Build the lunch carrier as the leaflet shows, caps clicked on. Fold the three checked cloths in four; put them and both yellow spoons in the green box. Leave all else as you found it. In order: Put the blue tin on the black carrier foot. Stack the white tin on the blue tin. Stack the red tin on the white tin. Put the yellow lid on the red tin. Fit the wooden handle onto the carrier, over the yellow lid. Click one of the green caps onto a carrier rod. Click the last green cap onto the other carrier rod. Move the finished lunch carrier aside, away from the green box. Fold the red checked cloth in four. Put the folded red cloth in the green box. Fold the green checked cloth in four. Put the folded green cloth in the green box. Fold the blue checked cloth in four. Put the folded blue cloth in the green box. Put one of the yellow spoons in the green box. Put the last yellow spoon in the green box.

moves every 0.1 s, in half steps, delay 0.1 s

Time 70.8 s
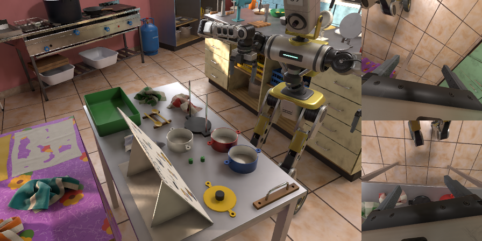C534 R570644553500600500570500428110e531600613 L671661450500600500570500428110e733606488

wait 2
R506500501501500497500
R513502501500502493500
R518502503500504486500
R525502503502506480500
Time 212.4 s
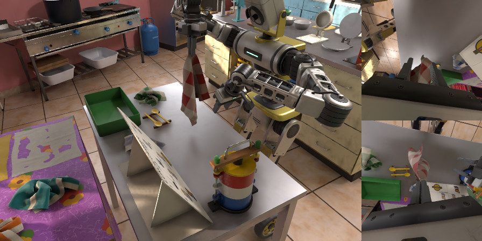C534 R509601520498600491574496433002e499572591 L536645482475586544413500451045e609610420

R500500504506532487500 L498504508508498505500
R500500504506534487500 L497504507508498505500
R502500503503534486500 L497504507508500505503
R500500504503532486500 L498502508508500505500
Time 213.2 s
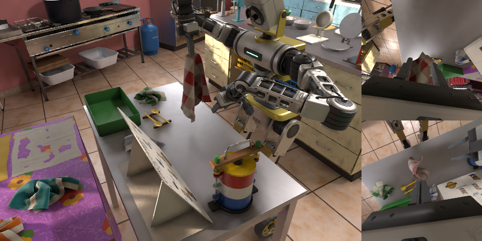C534 R509601522514599495531491405002e498572592 L535646486468578554414499449048e614613420

R502500503503534486500 L498504508508500505500
R499500503504534488500 L498504508509498504500
R499498503504532488500 L497502507508498505500
R502498503504532488500 L497504507508498505500
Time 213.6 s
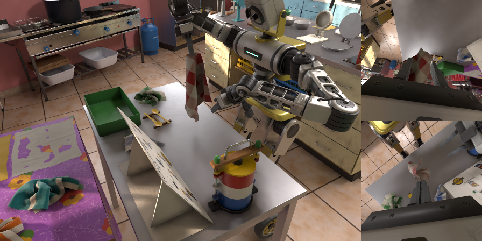C534 R509601522522597493505492400002e498572594 L534647488465573558414500448048e616614420

R502500503505532485500 L498504508508500505503
R501500502505532485500 L498504508508500505500
R498498501504532488500 L498504508508498505500
R499498503504532488500e502496515 L498502508508498505500
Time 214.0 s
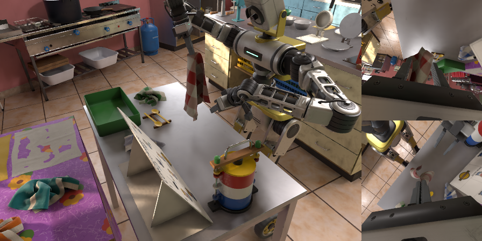C534 R510601523530595490480496402002e498573596 L534648489462569562415500448051e617615420

R501498502503528489500 L499502506508498505500
R501500502502520492500 L498502504
R500500500502514496500 L499502503504500502500
hold
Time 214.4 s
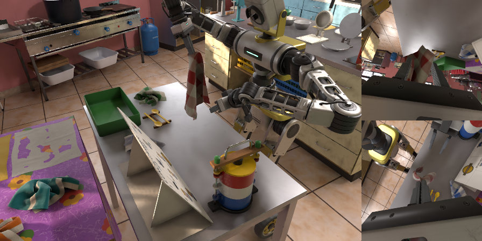C534 R510601523535593486463500407002e498573599 L533648490459565564415500447051e619616421

R500500500
hold
hold
hold
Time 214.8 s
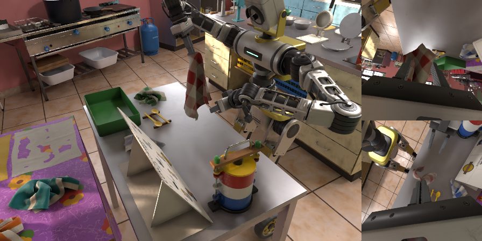C534 R509601523534593486461500408002e498573599 L533648491459564565415500447051e619616421

hold
hold
hold
hold
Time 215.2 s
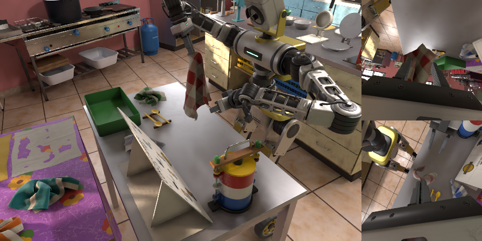C534 R509601523534593486461500408002e498573599 L533648491459564565415500447051e619616421

hold
hold
hold
hold
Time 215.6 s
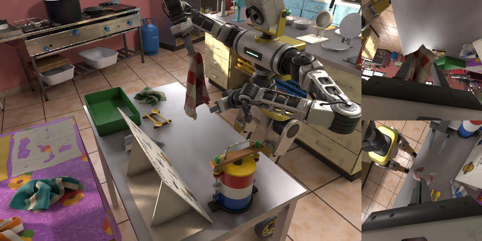C534 R509601523534593486461500408002e498573599 L533648491459564565415500447051e619616421

hold
hold
hold
hold
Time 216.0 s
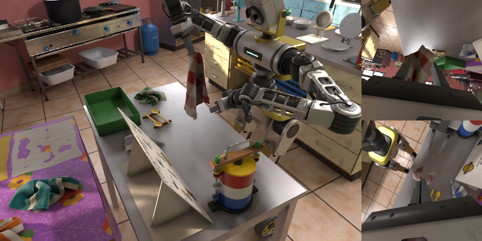C534 R509601523534593486461500408002e498573599 L533648491459564565415500447051e619616421

hold
hold
hold
hold
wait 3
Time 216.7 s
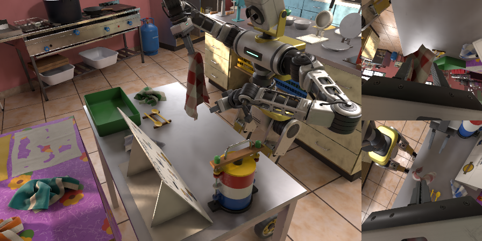C534 R509601523534593486461500408002e498573599 L533648491459564565415500447051e619616421

hold
hold
hold
hold
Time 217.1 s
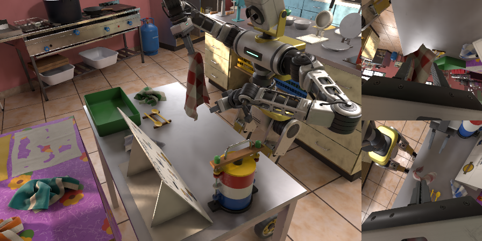C534 R509601523534593486461500408002e498573599 L533648491459564565415500447051e619616421

hold
hold
hold
hold
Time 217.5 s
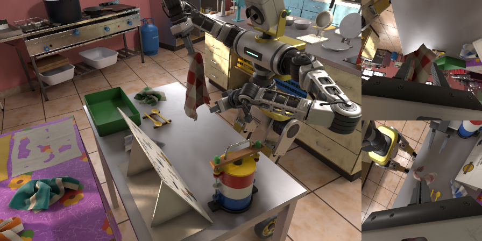C534 R509601523534593486461500408002e498573599 L533648491459564565415500447051e619616421

L498500508503500501500
L496502517508502505496
L494502528512502509500
L492504536518502510497
L489504542522504512500
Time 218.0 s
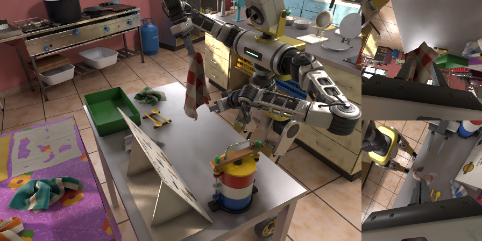C534 R509601523534593486461500408002e498573599 L533649494458559569415500448047e619618421

L488504545523504514497
L490504544520504513500
L491504539519504512500
L492502529515502509500e489520505
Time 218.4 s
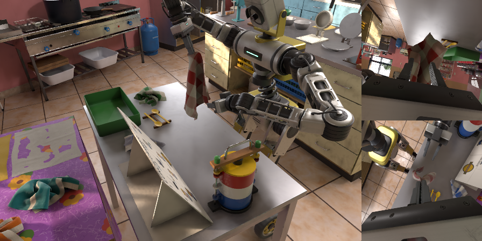C534 R509601523534593486461500408002e498573599 L530650504455543578413500450041e616624422

L496502519510502505500
hold
L499500503501500502500
hold
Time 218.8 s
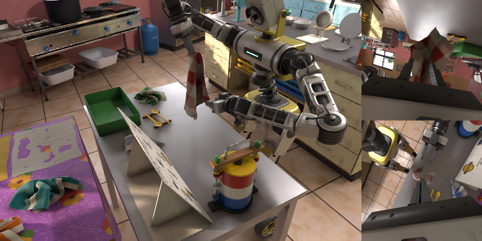C534 R509601523534593486461500408002e498573599 L529650508455535582412500452041e614628423

hold
hold
hold
hold
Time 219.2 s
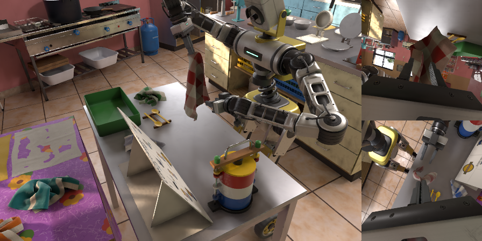C534 R509601523534593486461500408002e498573599 L529650508455534582412500452041e614628423

hold
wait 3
L499502503
L497504507500500500497
L494506513
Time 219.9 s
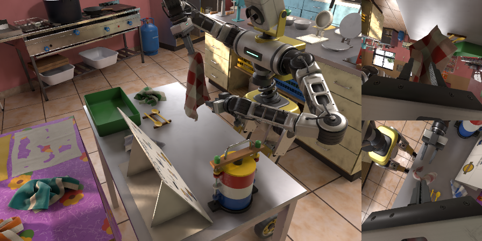C534 R509601523534593486461500408002e498573599 L529650508455534582412500452041e614628423

L490506518
L488508519
L489510521
L488510519
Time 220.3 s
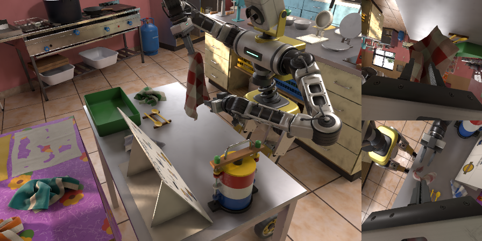C534 R509601523534593486461500408002e498573599 L527652512455534582412500452038e610630423

L488508519
L492506514
L495504508
hold
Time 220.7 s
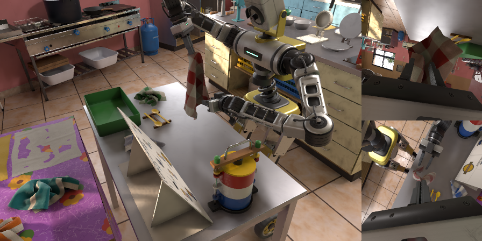C534 R509601523534593486461500408002e498573599 L525653516455534582412500452038e605631424

hold
hold
L500500500500500500462
hold
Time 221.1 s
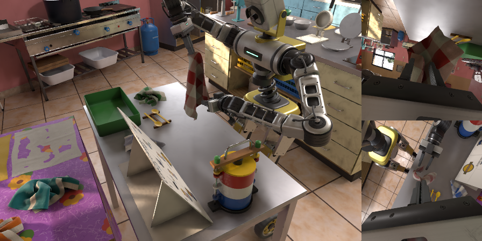C534 R509601523534593486461500408002e498573599 L525654516455534582412500452032e605631425

hold
hold
hold
hold
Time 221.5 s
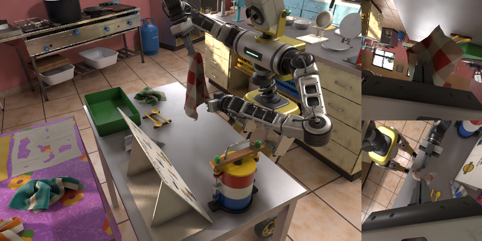C534 R509601523534593486461500408002e498573599 L525654516455534582412500452002e605631425

hold
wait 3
R503502501499502498500 L506496494495500496500
R507504503 L511490484491500494500
R510506505500504500500 L517480471485500491500
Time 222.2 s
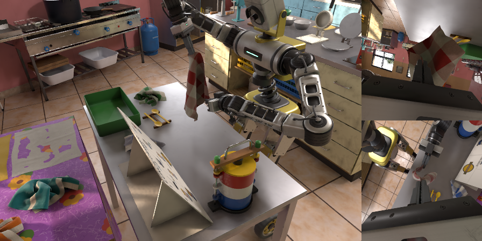C534 R510601523535593485461500408002e498573599 L526653515455537581412500452002e605630424

R513508506500506500500 L525474461478502488500
R516510507500508500500 L531470455472502485500
R517512508502508499500 L533466451471502483500e521444489
R517512508502508499500 L534466448471502483500e521446492
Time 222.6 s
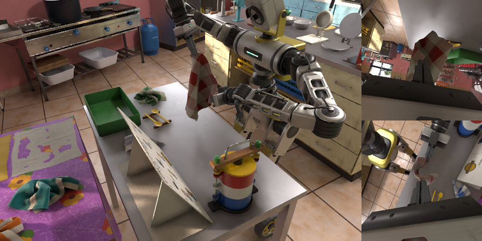C534 R513603525534593484457500410002e498573602 L531647506460555574412500452002e609621421

R517512508500506500500 L534466448471502483500
R517514508500506500500 L533466451471502483500
R517516508499506498500 L532464457471502483500
R517518508499508498500 L529462463471500483500
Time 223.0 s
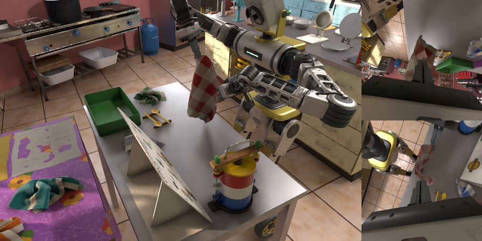C534 R517606526533593482452501412002e498574605 L539639495468574559412500453002e613610420

R518522510500508500500 L524460471471502483500
R518524510500506500500 L522460475469502481500
R518526510500506500500 L523458476469502481500
R518526510500506500500 L524458478469502484500
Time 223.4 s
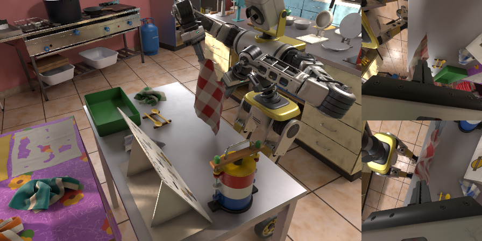C534 R521611528533592480448500415002e498576609 L544631489479589541412500453002e609603421

R518526510500506500500 L524458478470502486500
R517524508500506500500e504500514 L522460479472502485500e471452514
R515522509500506500500 L519464481474502485500
R511516507500504500500 L515472486481500488500
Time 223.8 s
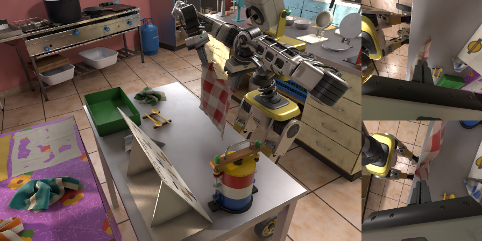C534 R525616530532592479444500417002e499577612 L549622484489597520411500454002e602593423

R508510505 L509482492489500493500
R503504501500502500500 L504492495
R502502499 L501498497499500498500
hold
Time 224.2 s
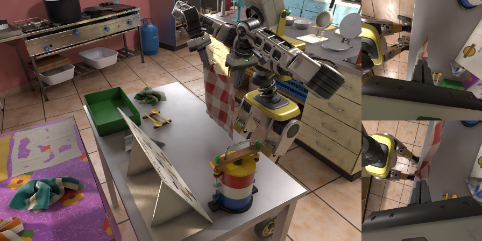C534 R526618531531592478442500418002e499577614 L551618482494599513411500455002e600588424

hold
hold
hold
hold
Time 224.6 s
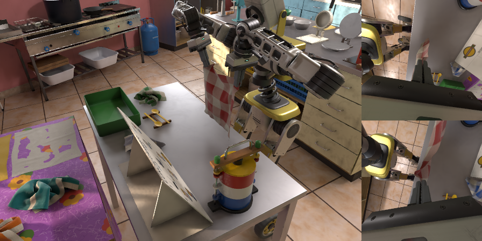C534 R526618531531592478442500418002e499577614 L551618482494599513411501454002e599588425

hold
hold
hold
hold
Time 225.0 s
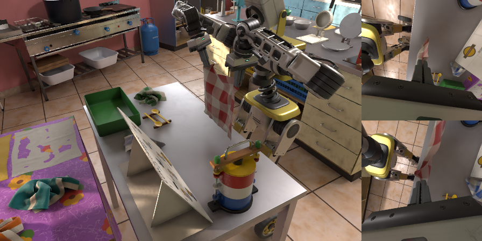C534 R526618531531592478442500418002e499577614 L551618482494599513411501454002e599588425

hold
hold
hold
hold
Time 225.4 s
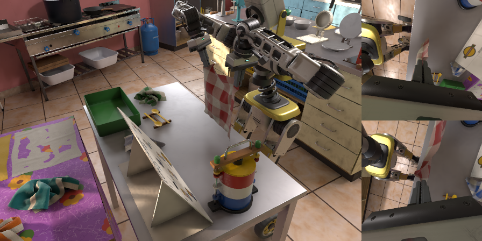C534 R526618531531592478442500418002e499577614 L551618482494599513411501454002e599588425

hold
hold
hold
hold
hold
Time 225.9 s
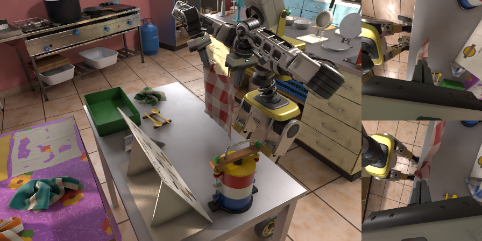C534 R526618531531592478442500418002e499577614 L551618482494599513411501454002e599588424

hold
hold
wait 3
R502502499 L504502495
R503504498 L510504489
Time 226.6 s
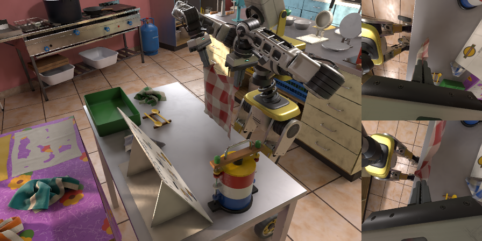C534 R526618531531592478442500418002e499577614 L551618482494599513411501454002e599588424

R506508494 L516508481
R506512491 L516514473498502501500
R498520489 L507522474
R488528489501500502500 L495528477500500500500
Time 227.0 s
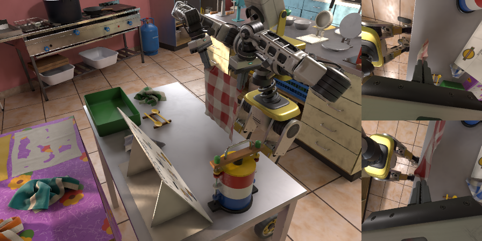C534 R527620530531592478442500418002e499577613 L553620478494599512411500455002e604591423

R479534485 L481532481
R473536484 L475536483
R470536486 L471536483
R469534484 L469534484
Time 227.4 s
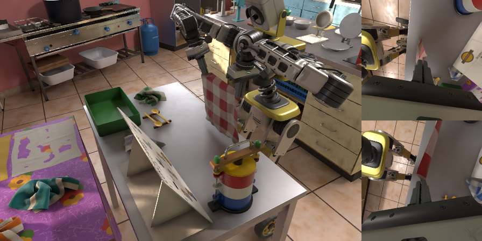C534 R523627527531593479443500418002e497580610 L550627474494599513411500455002e606595422

R469534484 L469534484
R469534484 L469536484
R469536484 L469534484
R469536484e493512485 L469534484e488506500
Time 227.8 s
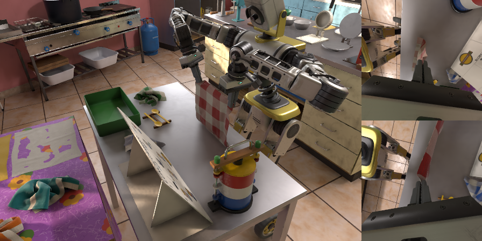C534 R516635523531593479443500418002e494584607 L544635470494599513411500455002e603599422

R469534484e495510484 L469534484
R469534484 L469534484
R469534484 L468534482
R468534482 L468534482
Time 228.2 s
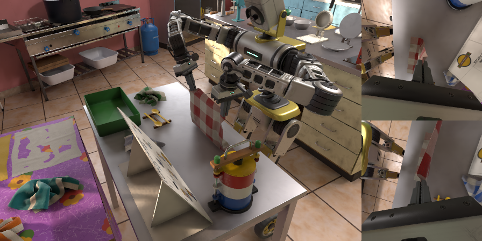C534 R510642520531593479443500418002e493588604 L537643467494599513411500455002e600601422

R468536482 L469534484
R469534484 L469534484
R469534484 L469534484
R469534484 L471536483
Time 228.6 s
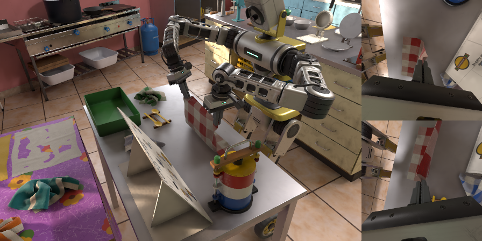C534 R502650516531593479443500418002e491592600 L529650463494599512411500455002e596604423

R469534484 L471534483
R469534484 L469534484
R468534482 L466532483
R466530483 L468530482
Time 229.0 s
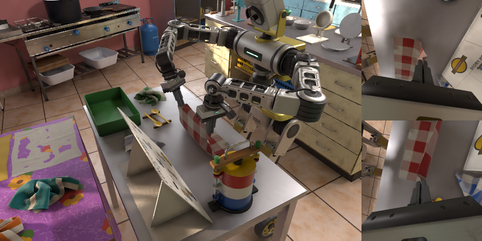C534 R496658513531593479443500418002e490597595 L523658460494599513411500455002e592608424

R466522483e499512475 L465522482e478502507
R468516482e500506474 L468516482
R474510485 L475508487
R482504490 L483506492
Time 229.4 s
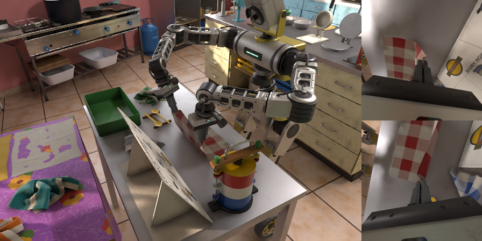C534 R488663509531593479443500418002e490600590 L515663456494599513411500455002e587609426

L491500496
hold
hold
hold
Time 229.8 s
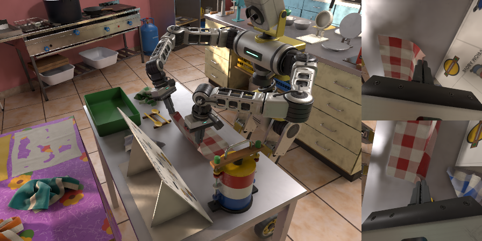C534 R486663508530593479443500418002e490600588 L513663455494599512411500455002e585609426

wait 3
R507500503 L506500501
R513500506498500501500 L513502506499500503500
R524500511498500504500 L525502513498500504500
R532502518498500504500 L534500517496500505500
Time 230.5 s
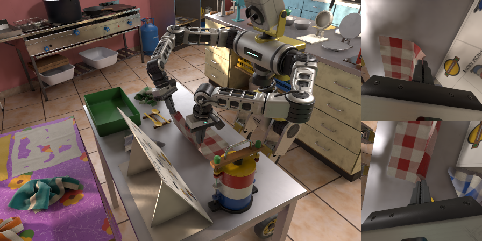C534 R487663508530593478443499418002e490600589 L514664455493599512411499455002e587609426

R539502521496500505500 L538502519497500507500
R539504521495500508500 L542506521497500507500
R539508521496500509500 L542508521495500508500
R540512522496500509500e504484528 L539512521496500509500
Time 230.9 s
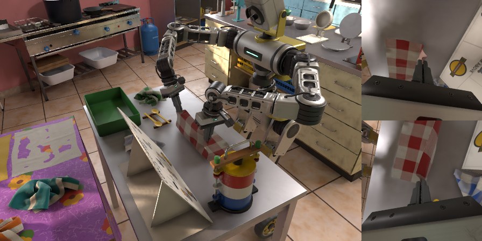C534 R495664512526593475443494418002e490599596 L522664459488599509411494455002e594610423

R539514521495500510500 L539514521495500510500
R539516521495500510500 L539516521495500510500
R536520520495500510500 L536520520495500510500
R533524519494500509500 L534524517495500510500
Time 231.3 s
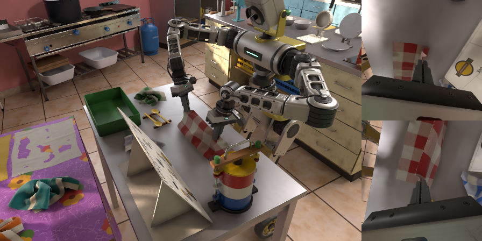C534 R504667517518594472444487418002e491596602 L531667464480598506412485455002e602611421

R532528518495500510500 L533528515495500510500
R531530516495502510500 L531530516495500510500
R530532514495500510500 L529532517495500510500e523510500
R528534515495500510500 L528534515495500510500e519506500
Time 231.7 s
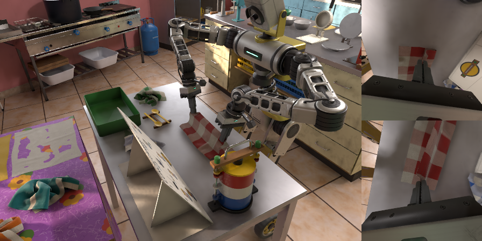C534 R511673521510594468445479419002e491597605 L538673467473596502414476456002e609614421

R526536515495500510500 L525536513495500510500e519512500
R522538512495500508500 L522536512495500510500
R520536509495500508500 L521538511495500510500
R517536508495500508500e498544504 L517536508495500508500
